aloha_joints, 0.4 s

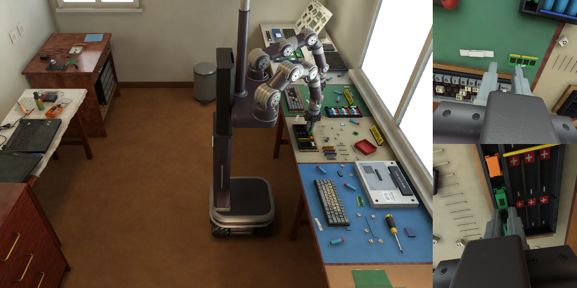R joints -38 56 39 60 0 25 128, 404 77 47, 0 0 -100, -100 1 0, 13. L joints 21 74 -11 89 0 28 -22, 494 358 95, -1 -1 -100, 0 -100 1, 25. Torso joints 800. Base. Camera -216 -1641 1435, 1 75 -66, 100 -2 0
[0.371, 1.299, -0.185, 1.549, 0.006, 0.487, -0.376, 0.26, -0.658, 0.979, 0.686, 1.040, 0.006, 0.435, 2.229, 0.14, 0.800, 0.000, 0.000, 0.000]

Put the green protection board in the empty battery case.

[0.371, 1.300, -0.185, 1.548, 0.006, 0.488, -0.375, 0.26, -0.654, 1.038, 0.679, 1.002, 0.009, 0.414, 2.214, 0.00, 0.800, 0.000, 0.000, 0.000]
